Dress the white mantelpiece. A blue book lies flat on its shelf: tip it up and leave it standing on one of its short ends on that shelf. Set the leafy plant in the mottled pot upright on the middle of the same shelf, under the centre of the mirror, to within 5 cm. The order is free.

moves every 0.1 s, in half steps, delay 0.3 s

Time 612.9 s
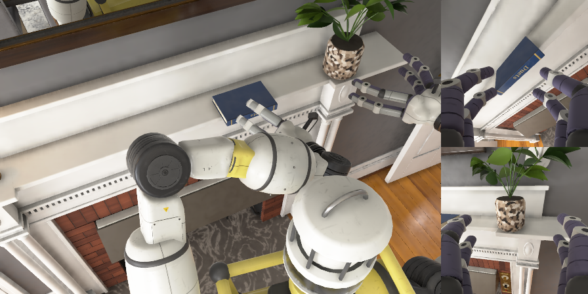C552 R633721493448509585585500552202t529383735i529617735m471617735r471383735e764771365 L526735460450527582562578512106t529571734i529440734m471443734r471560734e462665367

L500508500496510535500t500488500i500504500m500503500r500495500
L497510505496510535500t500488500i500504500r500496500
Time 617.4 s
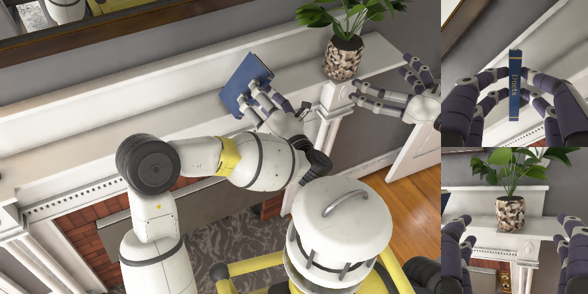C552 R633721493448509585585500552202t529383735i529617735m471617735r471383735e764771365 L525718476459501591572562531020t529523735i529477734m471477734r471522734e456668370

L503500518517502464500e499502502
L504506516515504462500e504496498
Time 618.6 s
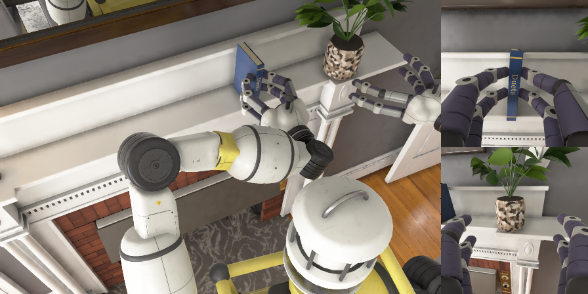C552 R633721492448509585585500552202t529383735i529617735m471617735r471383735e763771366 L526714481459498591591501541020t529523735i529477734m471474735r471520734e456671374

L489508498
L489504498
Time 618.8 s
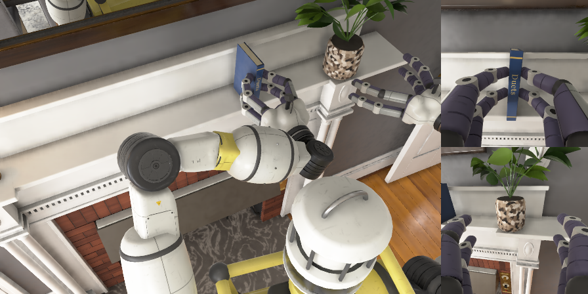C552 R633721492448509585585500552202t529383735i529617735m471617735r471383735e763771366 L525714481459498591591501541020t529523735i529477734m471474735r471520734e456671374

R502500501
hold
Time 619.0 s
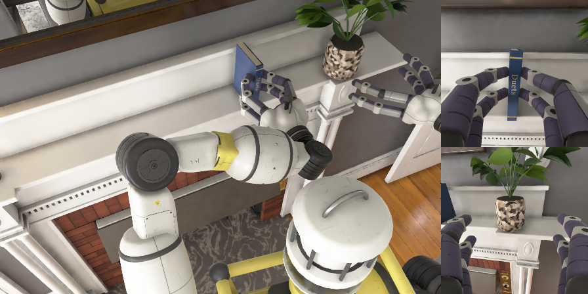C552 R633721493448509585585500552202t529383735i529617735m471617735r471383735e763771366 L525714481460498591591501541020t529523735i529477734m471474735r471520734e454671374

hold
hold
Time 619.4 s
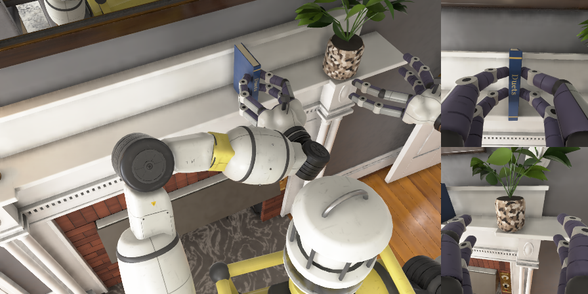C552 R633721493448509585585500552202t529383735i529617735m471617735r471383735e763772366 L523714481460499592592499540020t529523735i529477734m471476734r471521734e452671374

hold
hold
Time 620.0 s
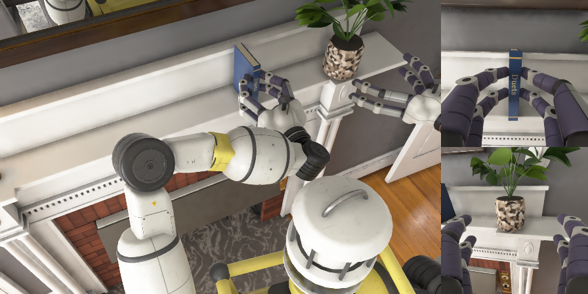C552 R633721493448509585585500552202t529383735i529617735m471617735r471383735e763772366 L523714481460498592592499540020t529523735i529477734m471476734r471522734e453671374

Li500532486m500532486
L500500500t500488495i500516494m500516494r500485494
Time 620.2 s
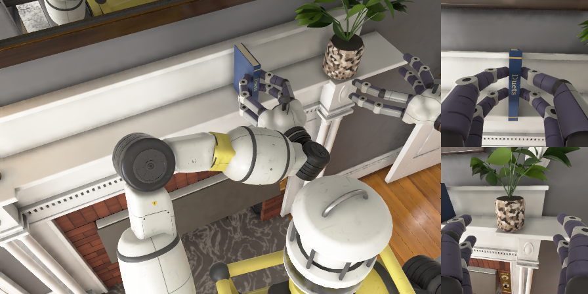C552 R633721493448509585585500552202t529383735i529617735m471617735r471383735e763772366 L524714481460498592592499540020t529523735i529477734m471476734r471521734e453671374

Lt500501500i500500501m500500501r500500501
Lt500502500i500498500m500498500r500502500
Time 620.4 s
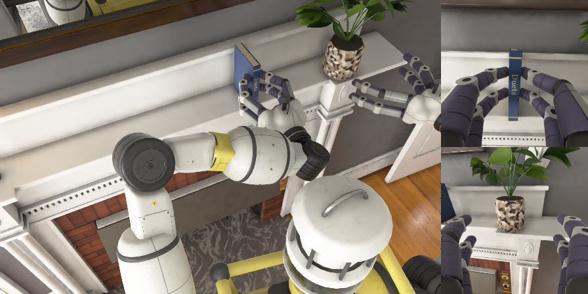C552 R633721493448509585585500552202t529383735i529617735m471617735r471383735e763772366 L524714481460498592592499540020t529523735i529477734m471476734r471521734e453671374

Lt500504500i500496500m500496500r500504500
L500500500t500511499i500489499m500489499r500511499
Lt500523499i500475499m500477499r500524500
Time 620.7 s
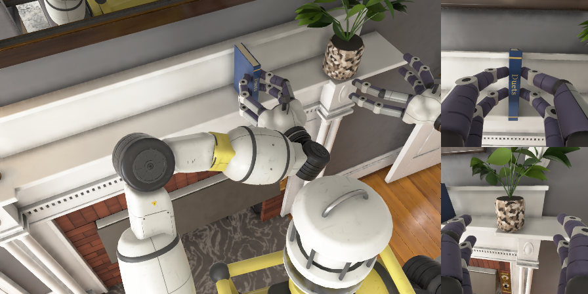C552 R633721493448509585585500552202t529383735i529617735m471617735r471383735e763772366 L524714481460498592592499540022t529524735i529476734m471475735r471523734e453671374

Lt500524499i500475500m500476500r500526500
R499500502 Li500483500m500484500
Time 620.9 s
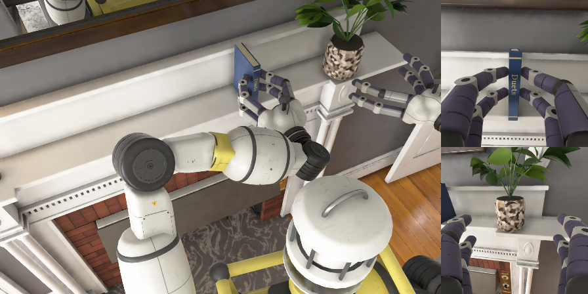C552 R633721493448509585585500552202t529383735i529617735m471617735r471383735e763772366 L524714481460498592592499540026t529526735i529474735m471473735r471524734e453671374

Lt500506500i500494500m500494500r500508500
hold
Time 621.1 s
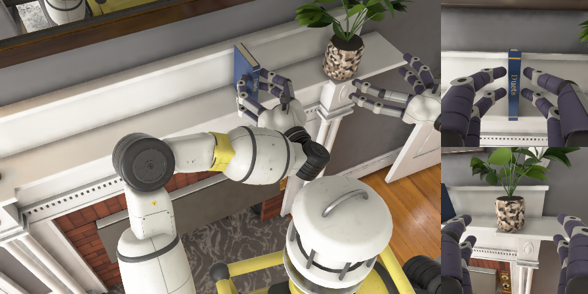C552 R633721493448509585585500552202t529383735i529617735m471617735r471383735e763772366 L524714481460498592592499540048t529538735i529464734m471462734r471535734e453671374

hold
hold
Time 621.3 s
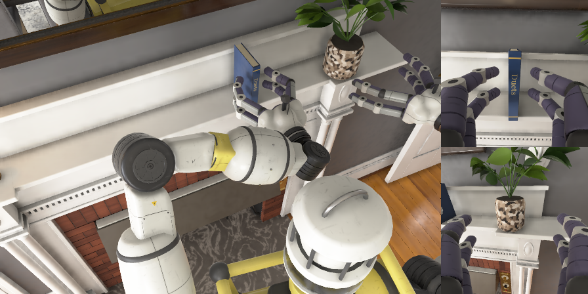C552 R633721493448509585585500552202t529383735i529617735m471617735r471383735e763771366 L524714481460498592592499540077t529552734i529449734m471448735r471551734e453671374

hold
R497500501 L502500497t500501500i500498500m500498500r500502500
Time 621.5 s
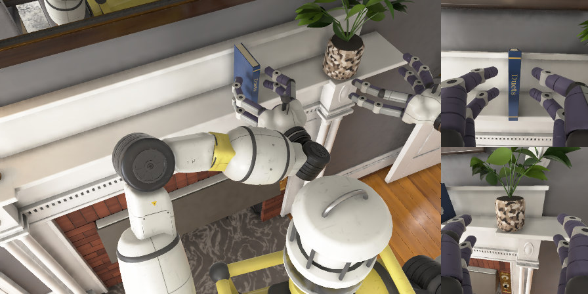C552 R633721493448509585585500552202t529383735i529617735m471617735r471383735e763771366 L524714481460498592592499540080t529553734i529447734m471447735r471553734e453671374

R486502515 L509502480496500500500t500513500i500486500m500486500r500514500
R472502532500498500500 L518504457t500525500i500475500m500475500r500525500e512486484
R457502545 L529502436t500533500i500466500m500466500r500534500e536460454
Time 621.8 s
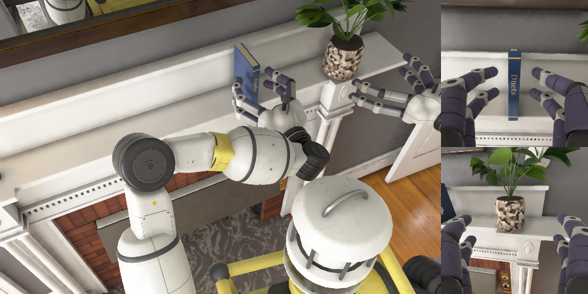C552 R633721493448509585585500552202t529383735i529617735m471617735r471383735e763771366 L524714481460498592592499540080t529553734i529447734m471447735r471553734e453671374

R453500549500498500500 L537500417497500498500t500535500i500464500m500464500r500536500e546456446
R462500540 L542492404485498494500t500536500i500463500m500465500r500535500e526466455
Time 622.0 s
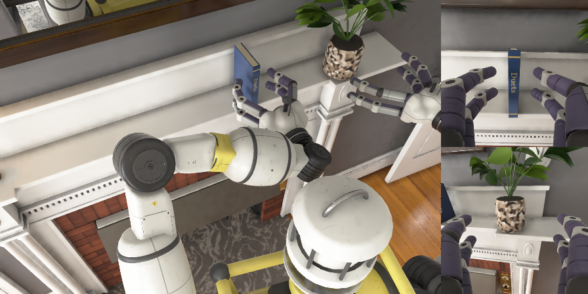C552 R631722495448509585585500552202t529383735i529617735m471617735r471383735e763770367 L525715478460500592592500540096t529561735i529439734m471439735r471561735e453670373

R473502530 L534488404473498491500t500522500i500478500m500473499r500527499
R484500516 L509484406468496488500t500510500i500485499
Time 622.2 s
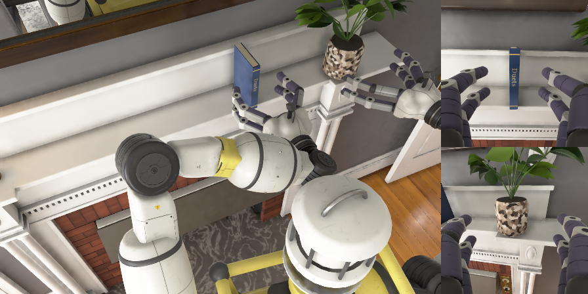C552 R626722500447509584585500553202t529383735i529617735m471617735r471383735e762766372 L528715470460500592592500540142t529585735i529417735m471417735r471583735e456667369

L479484406466496487500t500505500
L444486418470496487500t500506499r500501500
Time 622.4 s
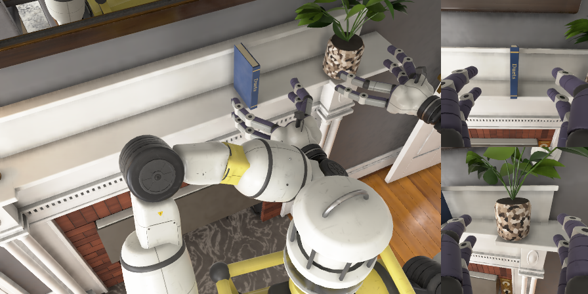C552 R622722505447509584584500554202t529383735i529617735m471617735r471383735e760762377 L532714459461506592592500539191t529609735i529392735m471393735r471607735e459663364

R498500499 L417490437476496490500t500503499
L403496452477496491500t500499500
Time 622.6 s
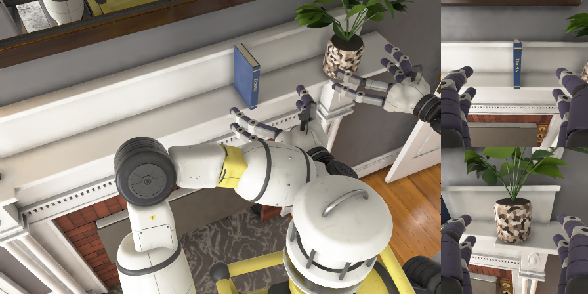C552 R621722506447509584584500554202t529383735i529617735m471617735r471383735e759760379 L533713449460519590592501540201t529614735i529385734m471384734r471616734e456661360

L398498456479496492500e390510458
L397496453479494492500e399498424
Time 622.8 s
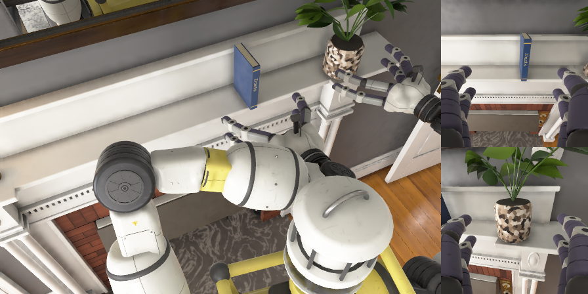C552 R621722506447509584584500554202t529383735i529617735m471617735r471383735e759760379 L526712440461529588592502540201t529618734i529383734m471383734r471617734e447660357

L401494451479494492500e405502421
L401494451479494492500e401520439
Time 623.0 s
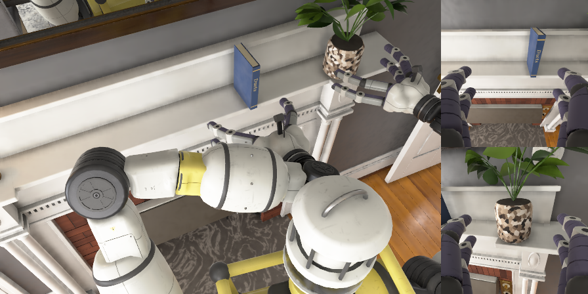C552 R621722506447509584584500554202t529383735i529617735m471617735r471383735e759760379 L515713435462536585592502540201t529617734i529383734m471383734r471617734e435662354

L400498457479494492500e402532454
L395498457479494492500e403540456
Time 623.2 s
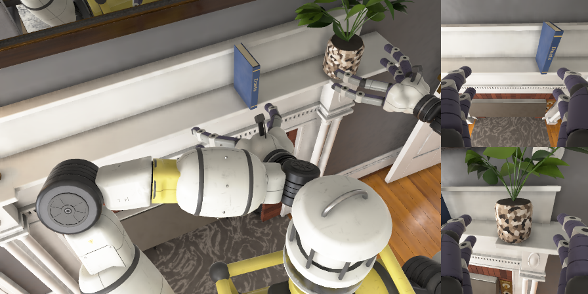C552 R621722506446508584584500554202t529383735i529617735m471617735r471383735e759760379 L504713430463543582591503540201t529616735i529383734m471383734r471617734e423662347

L400496453481496493500e408542455
L400496453481496493500e414546454
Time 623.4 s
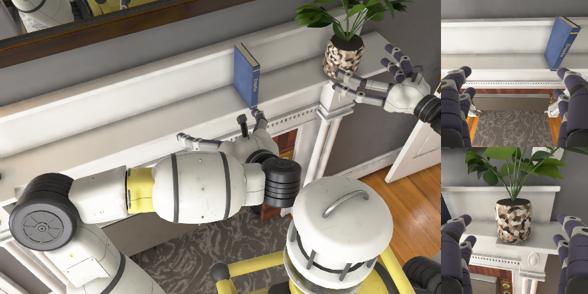C552 R621722506447508584584500554202t529383735i529617735m471617735r471383735e759760379 L494712425464549579591503540201t529616735i529383734m471383734r471617734e412664340

L397498453481494493500e420550455
L396498455479494492500e427552455
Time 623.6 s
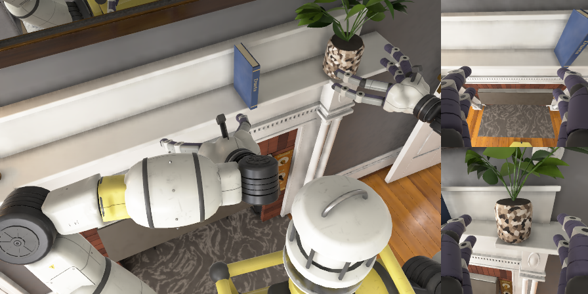C552 R621722506446508584584500554202t529383735i529617735m471617735r471383735e759760379 L483712420465556575591503540201t529616735i529383734m471383734r471617734e400668335

L401498455480494495500e434550454
L401496455480494495500e439550455
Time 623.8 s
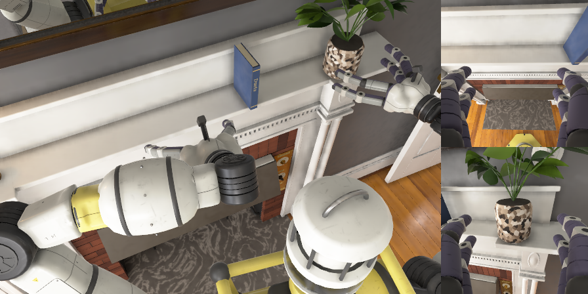C552 R621722506447508584584500554202t529383735i529617735m471617735r471383735e759760379 L473712415466561571591504540201t529616735i529383734m471383734r471617734e390674329

L399498454480494495500e442552457
L398498456480494495500e448552458
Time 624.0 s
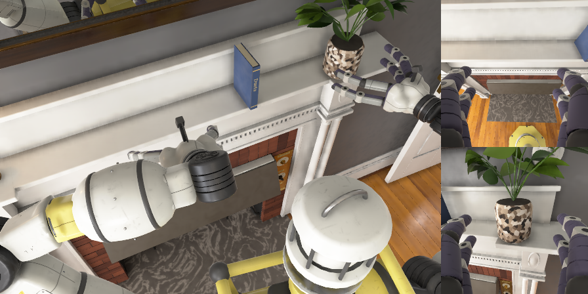C552 R621722506447509584584500554202t529383735i529617735m471617735r471383735e759760379 L462712410468567567591504540201t529616735i529383734m471383734r471617734e380680324

L398498456480494495500e453552458
L401498455480494495500e458550461
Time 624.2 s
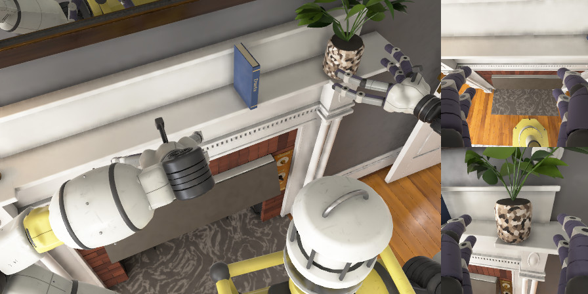C552 R621722506447508584584500554202t529383735i529617735m471617735r471383735e759760379 L451712405469572562591504541201t529616735i529383734m471383734r471617734e373687319

L399498454480496495500e464544455
L403500456481496496500e475530436
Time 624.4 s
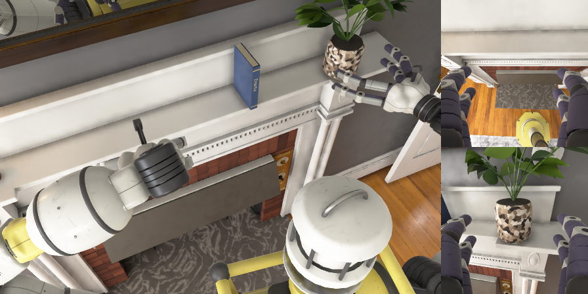C552 R621722506447509584584500554202t529383735i529617735m471617735r471383735e759760379 L441713400471577557591505541201t529616735i529383734m471383734r471617734e366693313

L406498459481494496500e487514420
L418496461485494498500e496506421
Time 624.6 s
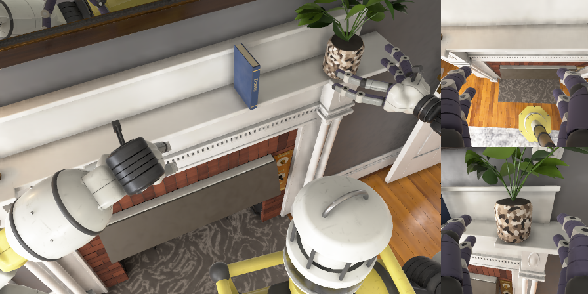C552 R621722506447509584584500554202t529383735i529617735m471617735r471383735e759760379 L430712394473582551591505541201t529616735i529383734m471383734r471617734e361699309

L434498470487496499500e501500436
L461500484e503496463
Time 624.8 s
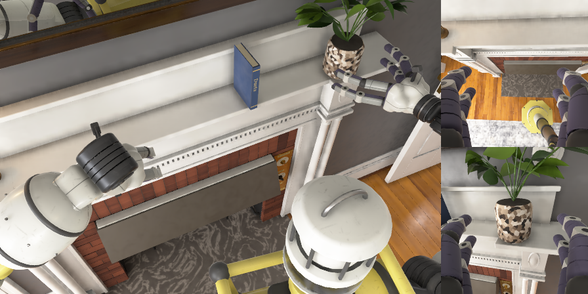C552 R621722506447509584584500554202t529383735i529617735m471617735r471383735e759760379 L420713390475586545591506540201t529616735i529383734m471383734r471617734e357704302

L484498495
L498498499
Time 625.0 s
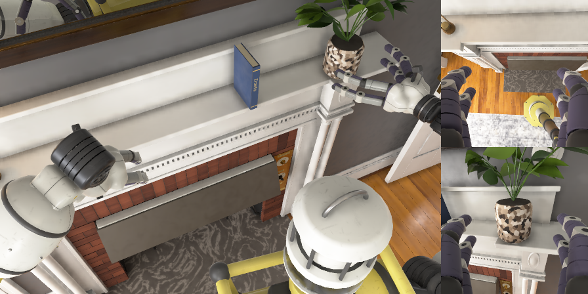C552 R621722506447508584584500554202t529383735i529617735m471617735r471383735e759760379 L412712386476588540591506541201t529616735i529383734m471383734r471617734e356705293

hold
R499500502
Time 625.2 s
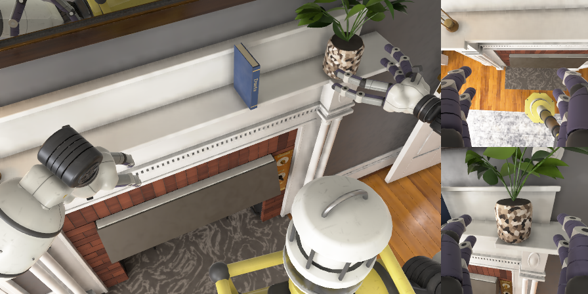C552 R621722506447509584584500554202t529383735i529617735m471617735r471383735e759760379 L408713384477589538591507541201t529616735i529383734m471383734r471617734e356705289

R488500516
R478504533
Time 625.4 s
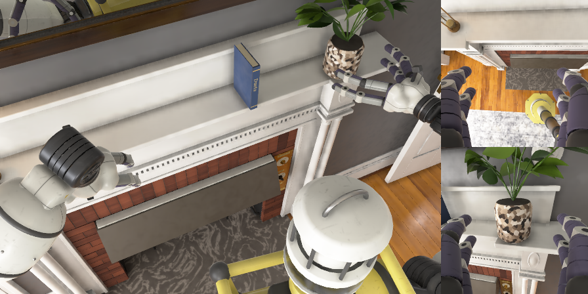C552 R621722506447509584585500553202t529383735i529617735m471617735r471383735e759760379 L409712384475589538591507541201t529616735i529383734m471383734r471617734e357705288

R468506546
R464506553
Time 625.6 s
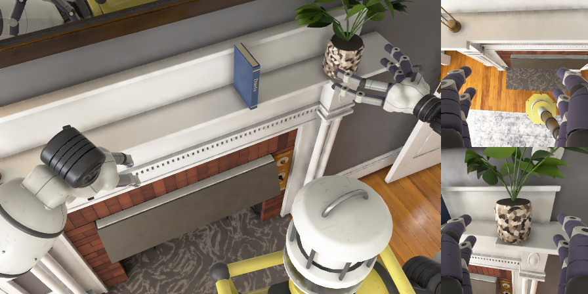C552 R621722506447509584585500553202t529383735i529617735m471617735r471383735e759760379 L408712384475589538591508542201t529616735i529383734m471383734r471617734e357705288

R463506555
R466506554
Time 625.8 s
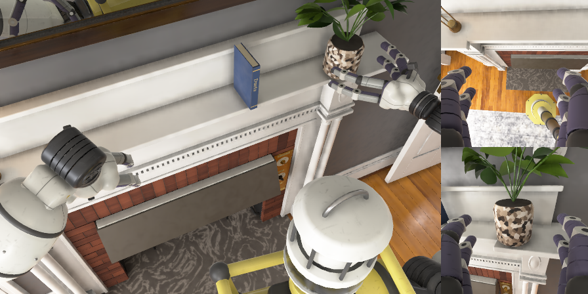C552 R618722511447509584584500554202t529383735i529617735m471617735r471383735e758757382 L408712384474589538590508542201t529616735i529383734m471383734r471617734e357704288

R471504545e476472537
R478502533
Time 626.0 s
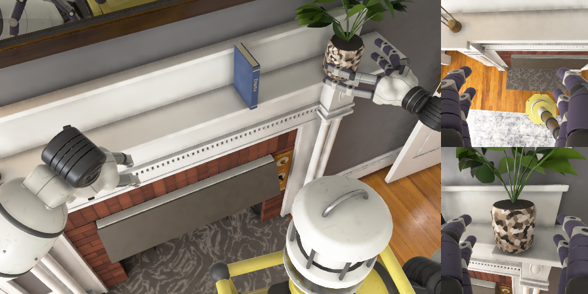C552 R614723517446509584584500554202t529383735i529617735m471617735r471383735e755754387 L408712384474589538590508542201t529616735i529383734m471383734r471617734e357704288

R488500516
R497502505500500500500
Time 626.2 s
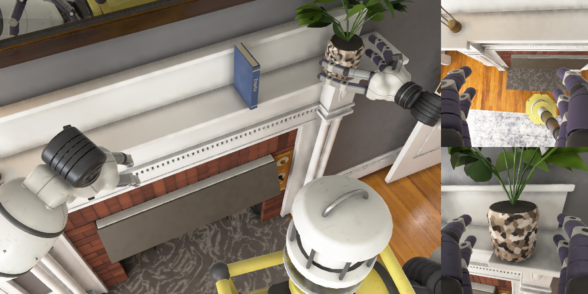C552 R610724523447509584584500554202t529383735i529617735m471617735r471383735e752751392 L408712384474589538590508542201t529616735i529383734m471383734r471617734e357704288

hold
hold
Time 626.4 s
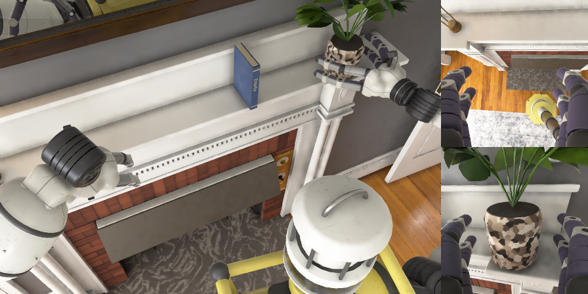C552 R608724526446509584584500554202t529383735i529617735m471617735r471383735e750748395 L408712384474589538590508542201t529616735i529383734m471383734r471617734e357704288

Rt500505500i500495500m500495500r500505500
Rt500512500i500488500m500488500r500512500
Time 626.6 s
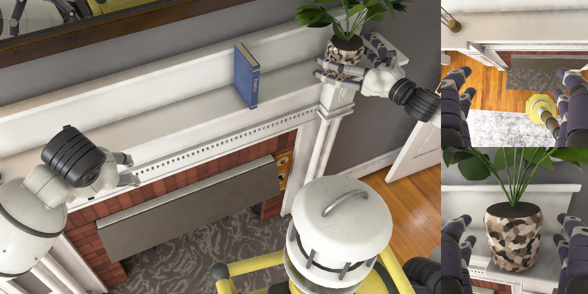C552 R608724526447509584584500554202t529383735i529617735m471617735r471383735e750748396 L408712384475589538590508542201t529616735i529383734m471383734r471617734e357704288

Rt500511500i500489500m500489500r500511500
Rt500509500i500489500m500489500r500511500
Rt500506500i500489500m500489500r500511500
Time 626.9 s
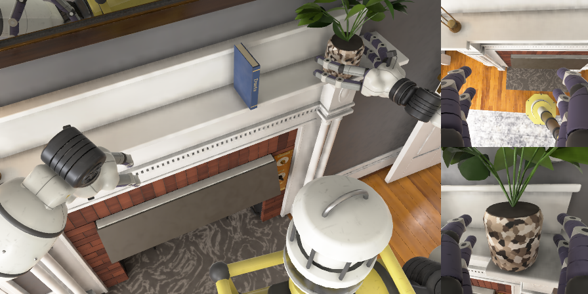C552 R608724526446509584584500554202t529383735i529616735m471616735r471384735e750748396 L408712384475589538590508542201t529616735i529383734m471383734r471617734e357704288

Rt500505500i500489500m500489500r500511500
Rt500506500i500489500m500489500r500511500
